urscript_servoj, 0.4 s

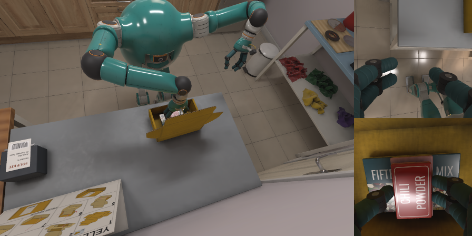R joints 141 47 -96 96 -72 77 -16, 517 -20 56, 10 0 -99, 2 -100 0, 46, tips 0 -32 145, 12 31 147, -12 31 146. L joints 143 126 -80 132 -59 87 -51, 361 325 167, 30 -26 -92, -8 -97 25, 40, tips 0 29 145, 12 -27 146, -12 -28 146. Torso joints 348. Base. Camera 810 -226 798, -35 26 -90, 31 94 15
servoj([2.4529, 0.8225, -1.6734, 1.6726, -1.2579, 1.3470, -0.2853]) # right
rq_move(163) # right
set_thumb([0.000, -0.032, 0.145]) # right
set_index([0.012, 0.031, 0.147]) # right
set_middle([-0.012, 0.031, 0.146]) # right
servoj([2.4955, 2.1933, -1.3918, 2.3099, -1.0350, 1.5135, -0.8815]) # left
rq_move(175) # left
set_thumb([0.000, 0.029, 0.145]) # left
set_index([0.012, -0.027, 0.146]) # left
set_middle([-0.012, -0.028, 0.146]) # left
set_torso([0.348])
set_base([0.000, 0.000, 0.0000])

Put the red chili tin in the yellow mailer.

servoj([2.4509, 0.8216, -1.6742, 1.6726, -1.2578, 1.3463, -0.2852]) # right
rq_move(127) # right
set_thumb([0.000, -0.041, 0.145]) # right
set_index([0.012, 0.040, 0.147]) # right
set_middle([-0.012, 0.040, 0.146]) # right
set_thumb([0.000, 0.030, 0.146]) # left
